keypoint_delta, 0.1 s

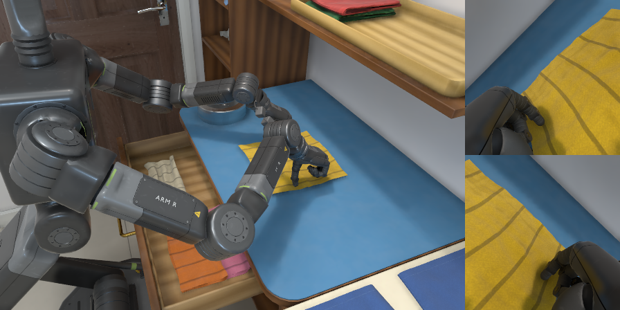R 195 695 791, 2 100 1, 90 -2 44, 42, tips 15 6 124, 15 81 126, 6 44 75, -10 41 66, -21 39 60. L 133 695 981, 2 100 0, -98 2 -19, 42, tips 14 -5 124, 15 -80 125, 6 -43 74, -10 -40 66, -21 -39 60. Base. Camera 1470, -2 61 79, 100 3 0

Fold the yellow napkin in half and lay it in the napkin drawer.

R504502500505500504496500499t501499500i500489500m500500500r500500500l500500500 L503502502506501500497500499t501502500i500512500m500500500r500500500l500500500 B500500500
